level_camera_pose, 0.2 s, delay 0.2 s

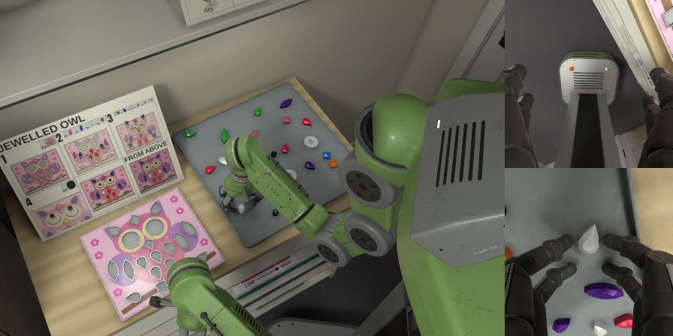R 27 1206 657, 0 100 0, -97 0 -26, 30, tips 18 -24 147, 18 23 146, -18 23 146, -18 -23 146. L -67 1089 286, 0 100 0, 11 0 99, 126, tips 18 74 147, 18 -74 147, -18 -74 147, -18 74 147. Base. Camera 1224, 4 84 54, 100 -5 0
R507801414500600500403500474030t500500500i500500500m500500500r500500500 L483772322500600500511500599126t500500500i500500500m500500500r500500500 B500500500

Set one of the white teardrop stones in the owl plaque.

R507802414500600500403500474020t500507500i500495500m500495500r500505500
